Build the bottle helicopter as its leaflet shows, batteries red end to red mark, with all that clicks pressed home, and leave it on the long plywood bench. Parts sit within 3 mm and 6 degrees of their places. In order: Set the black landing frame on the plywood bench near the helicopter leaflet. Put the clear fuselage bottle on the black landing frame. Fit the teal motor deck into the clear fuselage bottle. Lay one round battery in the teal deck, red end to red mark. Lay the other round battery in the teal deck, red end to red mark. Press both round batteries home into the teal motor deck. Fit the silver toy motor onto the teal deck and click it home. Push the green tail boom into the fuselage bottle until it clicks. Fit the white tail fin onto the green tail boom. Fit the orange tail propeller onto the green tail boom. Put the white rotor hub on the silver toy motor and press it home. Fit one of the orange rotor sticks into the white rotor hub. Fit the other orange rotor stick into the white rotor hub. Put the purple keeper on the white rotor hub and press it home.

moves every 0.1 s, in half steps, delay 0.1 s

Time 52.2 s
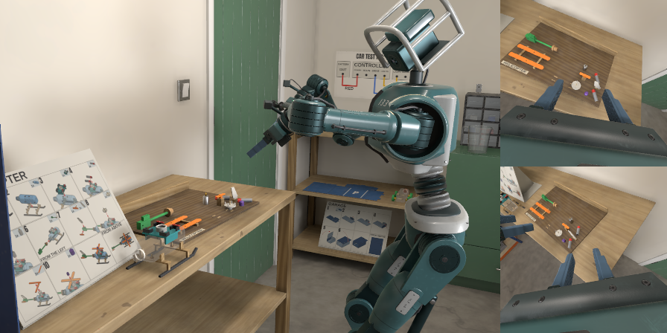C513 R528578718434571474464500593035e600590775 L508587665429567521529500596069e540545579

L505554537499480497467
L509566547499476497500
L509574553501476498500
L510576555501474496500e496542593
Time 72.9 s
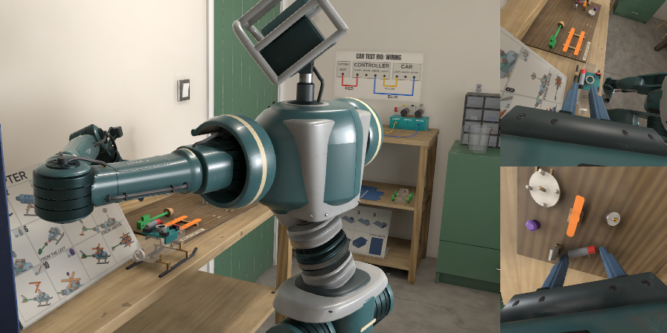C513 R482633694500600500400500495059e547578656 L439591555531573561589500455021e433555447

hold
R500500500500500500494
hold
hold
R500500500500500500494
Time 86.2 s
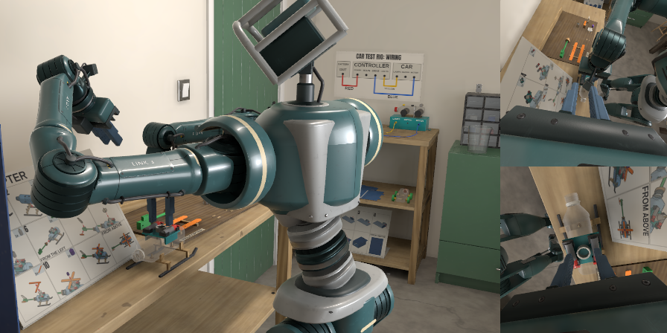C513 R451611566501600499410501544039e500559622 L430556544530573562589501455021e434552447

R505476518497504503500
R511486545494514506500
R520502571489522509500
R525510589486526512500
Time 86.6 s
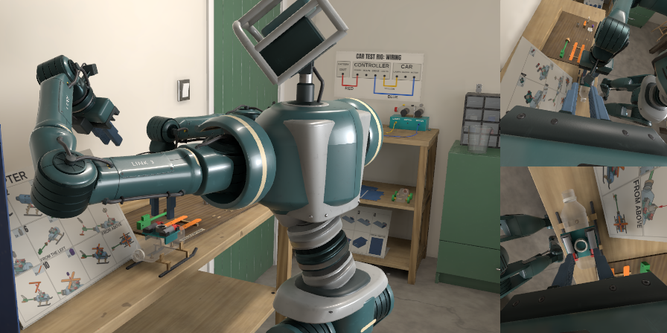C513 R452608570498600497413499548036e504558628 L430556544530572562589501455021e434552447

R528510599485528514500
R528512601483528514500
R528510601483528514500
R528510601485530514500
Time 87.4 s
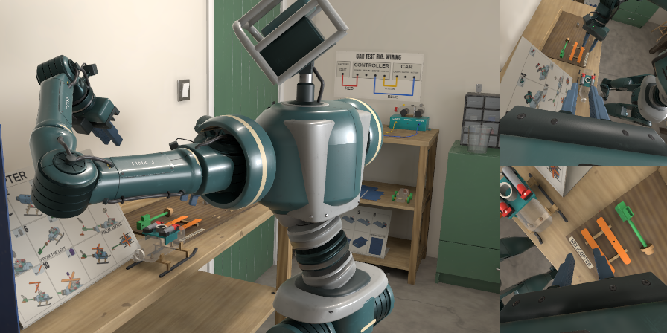C513 R463612613472594482441498581036e545568657 L430556544530572562589501455021e434552447

R524510604490530518500
R524510606492528519500
R524508606492528519500
R526508604494530519500
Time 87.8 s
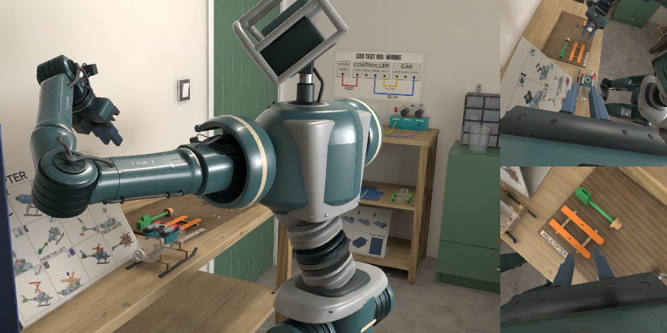C513 R468614636456588483460498592036e566571660 L430556544530572562589501455021e434552447

R526508606496530520500
R526508606496530520500
R526508604494528521500
R524506598494526519500
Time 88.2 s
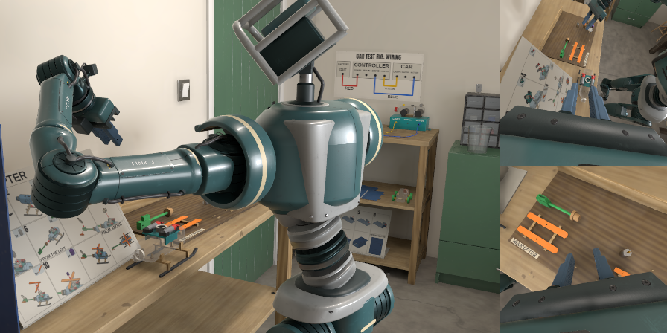C513 R474616659440580491482498598036e582571659 L430556544530572562589501455021e434552447

R522506584497524516500
R515504561498518512500
R508504540498510508500
R504502520
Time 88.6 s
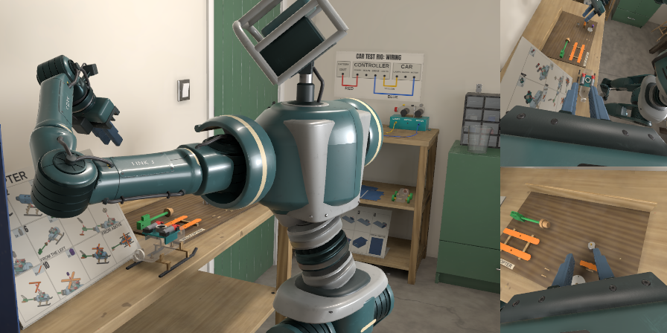C513 R478617677430572500499500600036e589572657 L430556544530573562589501455021e434552447

R502500507500502500500
hold
hold
hold
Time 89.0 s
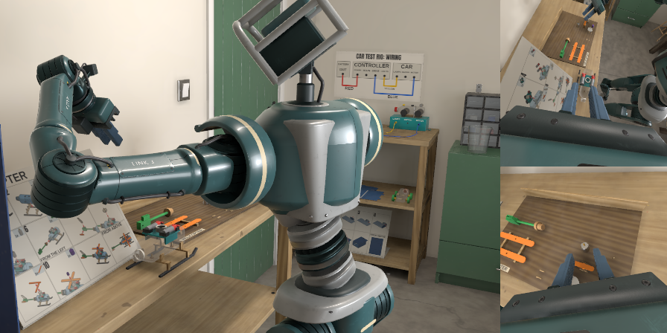C513 R479618679430571501502501600036e589572657 L430556544530573562589501455021e434552447

R485508500
R470516501
R458524502502498501500
R453528504
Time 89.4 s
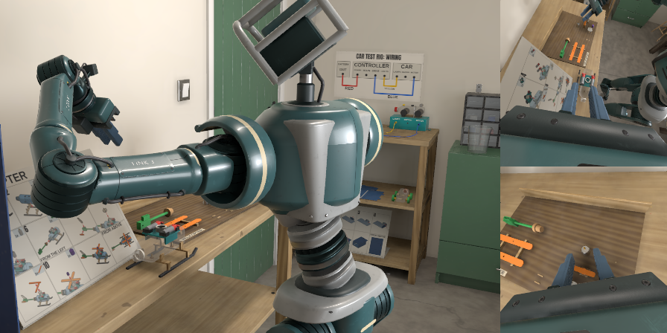C513 R475620679430571501501500600036e586573657 L430556544530573562589501455021e434552447

R463532503
R479532502
R494530500
R498526499
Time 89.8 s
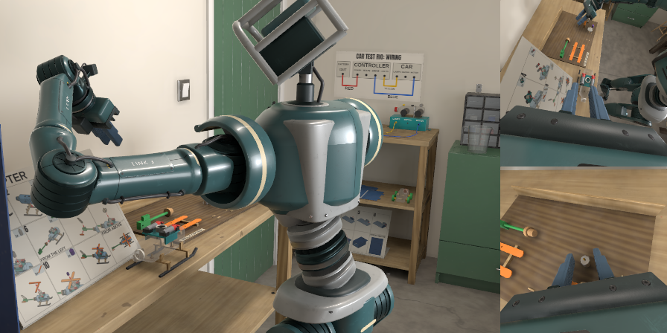C513 R468627680429571501501500600036e579578658 L430556544530573562589501455021e434552447

R500516500
hold
hold
R502500501500498500464
hold
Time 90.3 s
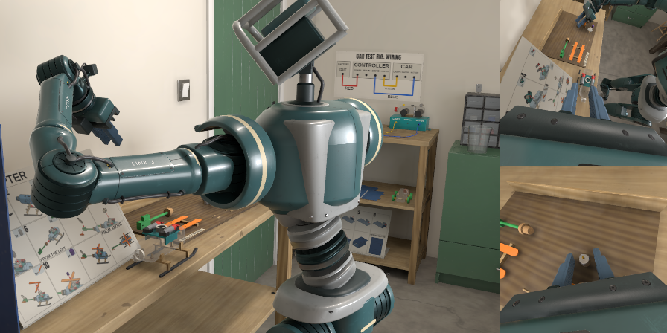C513 R468629680429571501501500600036e578579657 L430556544530573562589501455021e434552447

hold
hold
hold
hold
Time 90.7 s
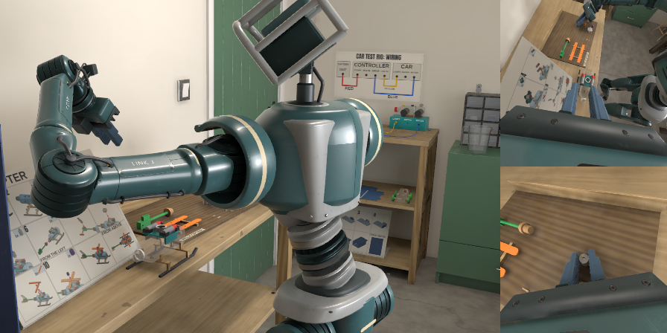C513 R468629680429571500500500600018e578579657 L430556544530573562589501455021e434552447

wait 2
R498482499
R498464493
R494456467500496500500
R489464434500490500500
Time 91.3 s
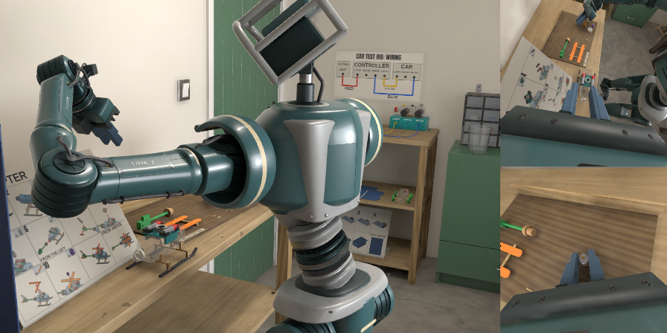C513 R468626679429571500500500600018e578578658 L430556544530573562589501455021e434552447

R483472407500486500500e501484504
R481478394500484500500e492490504
R480480389498484499500
R480482387498482499500
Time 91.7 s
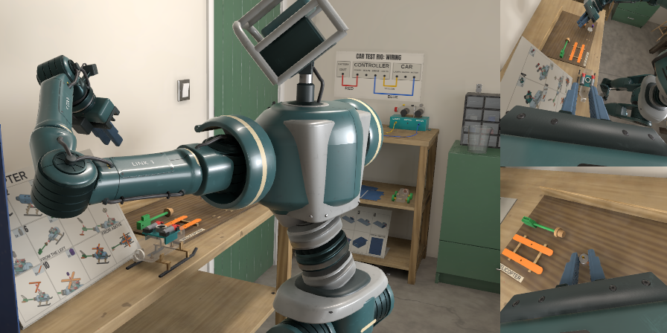C513 R465619661430571494491499600018e578575658 L430556544530573562589501455021e434552447

R482482390500482500500
R482482390500484500500
R480482389498484499500
R480482389498484499500
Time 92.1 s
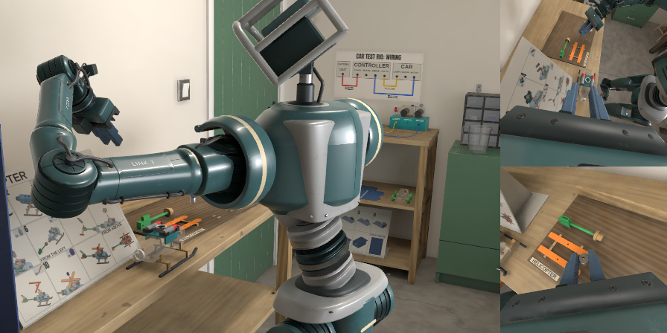C513 R461615637431571485479500598018e573577659 L430556544530573562589501455021e434552447

R482480390500482500500e446504498
R482480390500482500500e440502496
R482482390500484500500e433506492
R482482390500484500500
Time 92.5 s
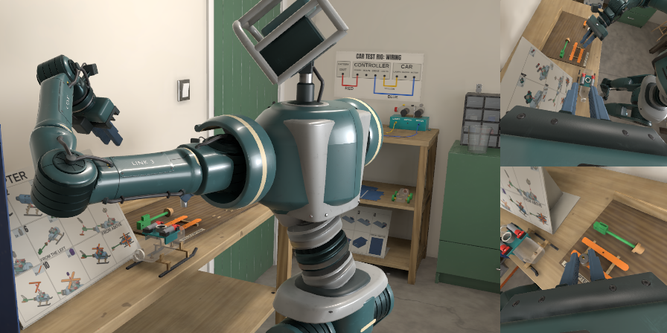C513 R457611613434571476467500594018e561578658 L430556544530573562589501455021e434552447

R482480390498484499500
R481482392498484499500
R481482392500482500500
R483482392500484500500
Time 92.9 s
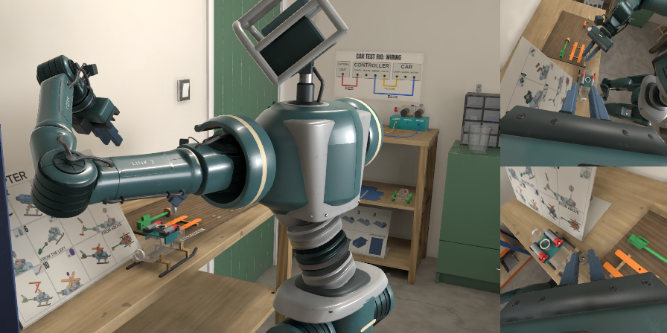C513 R453607590437571468456501590018e545580654 L430556544530573562589501455021e434552447

R485482401500486500500e423494466
R486486416500488500500
R491502447500492500500
R498516474497496501500
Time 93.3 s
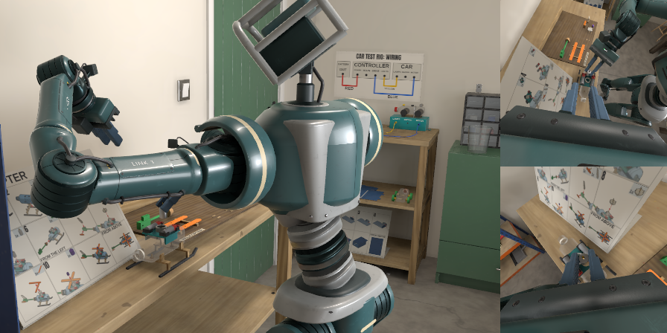C513 R450603568441572462446500584018e528579647 L430556544530573562589501455021e434552447

R500514492497498501500
hold
hold
hold
hold
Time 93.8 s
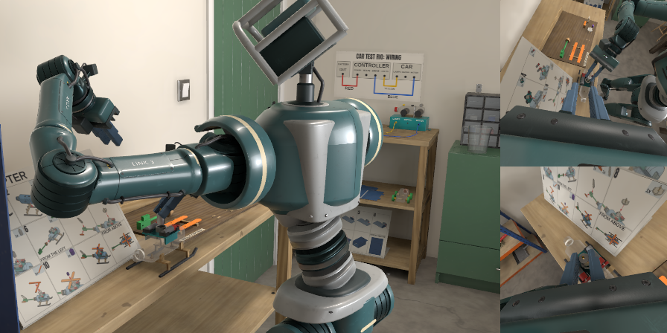C513 R449606565442571460444501583018e527581645 L430556544530573562589501455021e434552447

R499500502502500501500
R497500501504500501500
R498504499
R500510500
R502516501
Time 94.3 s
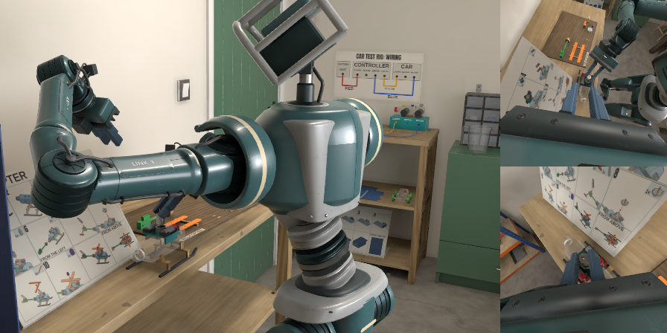C513 R449606565441571462444499583018e527581645 L430556544530573562589501455021e434552447

R500518500
R500516500
R500516500
hold
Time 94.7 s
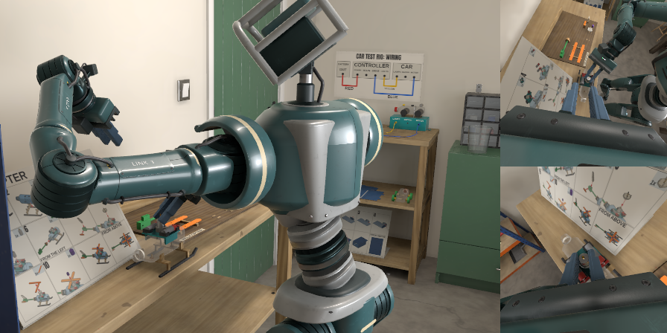C513 R449610565441571462444499583018e527583644 L430556544530573562589501455021e434552447

hold
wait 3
R498506499
R498510499
R496514499
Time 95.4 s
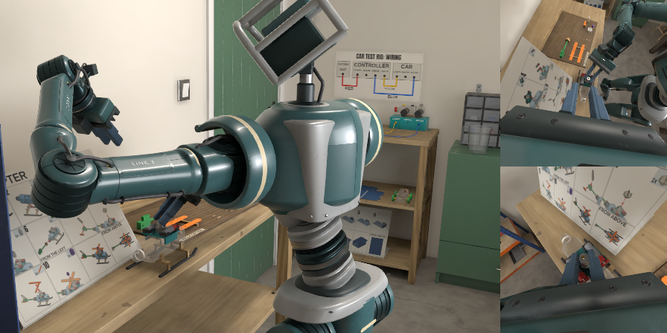C513 R449610565441571461444499583018e528584644 L430556544530573562589501455021e434552447

R497516497
R497518497
R497520497
R496522499
hold
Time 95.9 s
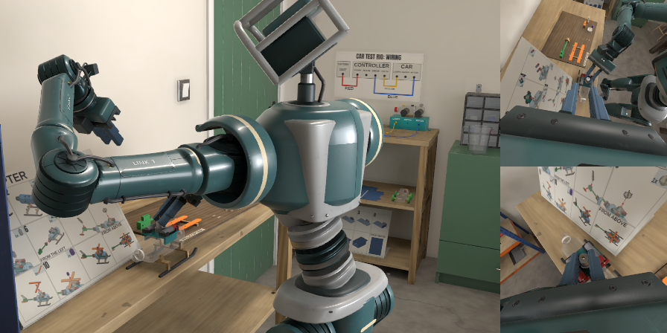C513 R449611565440570461444499583018e528585644 L430556544530573562589501455021e434552447

hold
R498518499
R500512500
R500506500503500497500
R502502501
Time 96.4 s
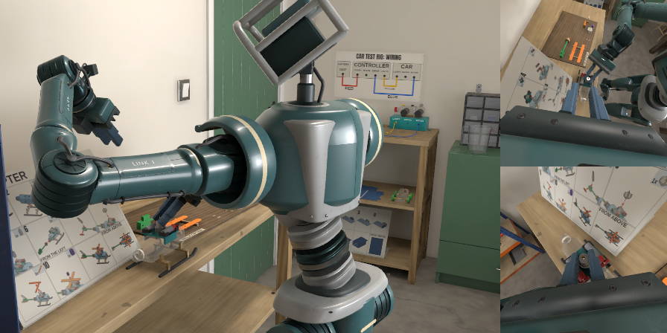C513 R449610565440570461444499583018e528585644 L430556544530573562589501455021e434552447

R502496501
R502492501
hold
R500496500
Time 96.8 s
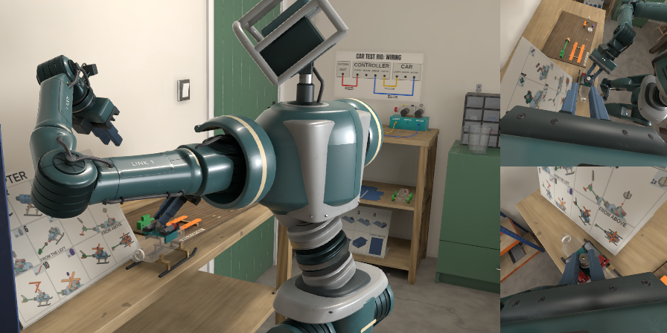C513 R449610565441571462444499583018e528584644 L430556544530573562589501455021e434552447

hold
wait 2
R500504500
R500508500500500500511
R500508500
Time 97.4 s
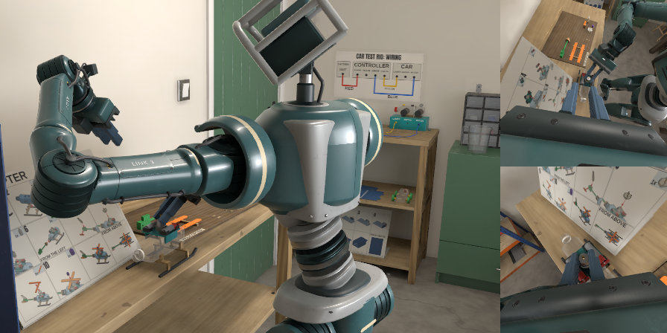C513 R449610565441571462444499583019e528584644 L430556544530573562589501455021e434552447

hold
hold
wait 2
R500482500 L502508513500502500505
R503462503 L503520530
